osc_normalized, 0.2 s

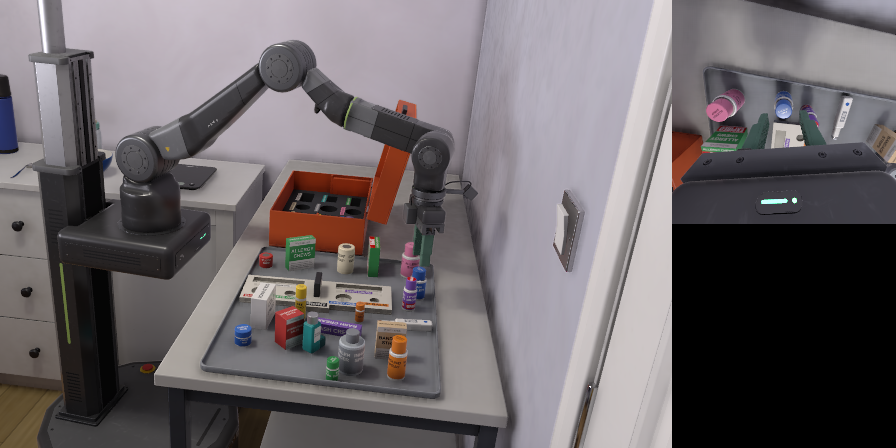R 749 -137 936, 1 0 -100, 35 -94 0, 44. Camera 800 -1412 1511, -17 91 -38, 98 21 6

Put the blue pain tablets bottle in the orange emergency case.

[0.000, 0.000, -0.064, 0.000, 0.000, 0.000, 0.21]
